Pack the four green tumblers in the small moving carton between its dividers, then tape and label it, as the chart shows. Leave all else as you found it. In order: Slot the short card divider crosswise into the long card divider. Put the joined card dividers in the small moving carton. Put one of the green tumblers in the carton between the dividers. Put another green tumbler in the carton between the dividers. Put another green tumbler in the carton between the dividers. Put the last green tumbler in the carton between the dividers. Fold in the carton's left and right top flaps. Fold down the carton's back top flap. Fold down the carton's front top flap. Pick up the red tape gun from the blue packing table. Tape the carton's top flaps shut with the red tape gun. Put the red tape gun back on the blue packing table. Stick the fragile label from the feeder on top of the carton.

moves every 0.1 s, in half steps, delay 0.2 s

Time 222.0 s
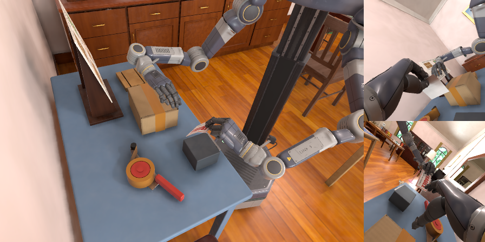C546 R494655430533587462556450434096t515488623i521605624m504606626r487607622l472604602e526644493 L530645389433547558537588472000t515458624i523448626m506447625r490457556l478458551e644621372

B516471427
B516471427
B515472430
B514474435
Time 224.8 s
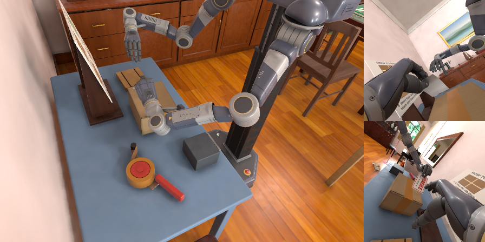C546 R454655503511587451520450416096t515488623i521605624m504606626r487607622l472604602e512644548 L469652449466547582520588458000t515458624i522447625m506447625r490457556l478458551e559624387

R523534429 L502518502500500502500
R522534433500498500500 L506518493496500499500
R519534439 L509520488492500498500
R514532454 L510520484489500496500
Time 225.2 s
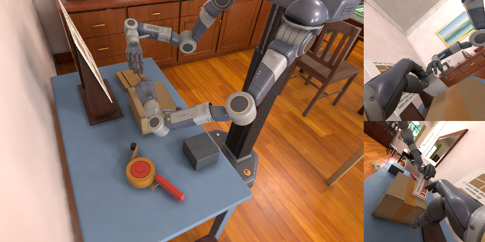C546 R459663487512587451521450416096t515488623i521605624m504606626r487607622l472604602e516648542 L468657451465547581517588456000t515458624i522447625m506447625r490457556l478458551e557625390

R511532468 L510520484489500496500
R509528475 L509518486487500495500
R508526479 L509520488485500493500
R508522483 L508518489485500493500
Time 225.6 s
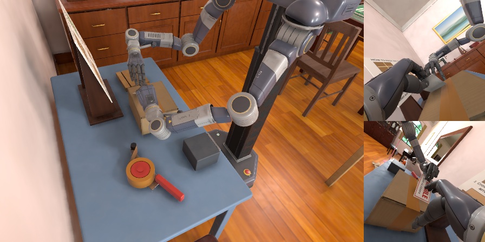C546 R462671477513587452521450416096t515488623i521605624m504606626r487607622l472604602e519651538 L470662447467556576520583448000t515458624i522447625m506447625r490457556l478458551e558624387

R507520485 L506520491485500493500
R506518489 L506520493485500493500
R505520495 L505518495485500495500
R504520499 L505508497490500498500t500490496i500507498
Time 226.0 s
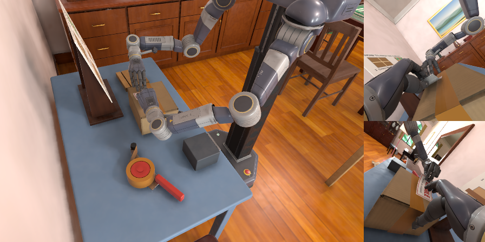C546 R463676473512586451521450416096t515488623i521605624m504606626r487607622l472604602e520651537 L471667444470565570524576440000t515458624i522447625m506447625r490457556l478458551e558622386

R504518501
R502518500
R502518500 L502498500
R502512500
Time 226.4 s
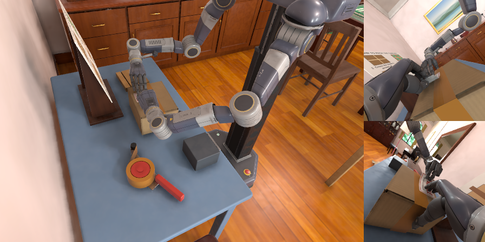C546 R463680473513586451521450416096t515488623i521605624m504607626r487607622l472604602e521652536 L471669444471569566526572436000t515458624i524448625m506447625r490457556l478458551e559621384

Rm499498500
Rm499496501
hold
R502504498i499497501m500495501 Lt500492497i498505498m500504498
